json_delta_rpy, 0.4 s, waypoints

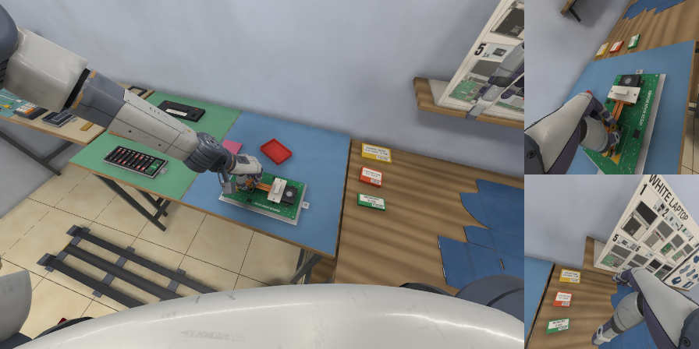R 410 -450 366, 0 0 -100, 62 -79 0, 96, tips 15 -12 123, 21 106 124, 4 106 125, -13 107 122, -28 104 102. L 456 0 61, 0 0 -100, -41 91 0, 4, tips 16 -33 124, 16 -59 126, 7 -44 65, -10 -42 57, -22 -41 52. Base. Head -5 54. Camera 123 -7 575, 59 -5 -81, -9 -100 0

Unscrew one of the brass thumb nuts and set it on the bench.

{"right": {"position": {"x": 0.2, "y": 0.3, "z": -0.5}}, "left": {"position": {"x": -0.1, "y": 1.2, "z": -0.3}, "rotation": {"roll": 0.1, "pitch": 0.0, "yaw": 6.5}, "grip": 0.00, "thumb": {"thumb_x": 1.0, "thumb_y": -7.1, "thumb_z": -2.0}, "index": {"index_x": 2.0, "index_y": 11.1, "index_z": -4.2}, "middle": {"middle_x": 0.0, "middle_y": 0.0, "middle_z": -0.9}, "ring": {"ring_x": -0.2, "ring_y": -0.6, "ring_z": -0.5}, "little": {"little_x": 0.4, "little_y": 0.0, "little_z": 0.2}}, "base": {"forward": -0.2, "left": -0.4, "turn_left": -0.1}}
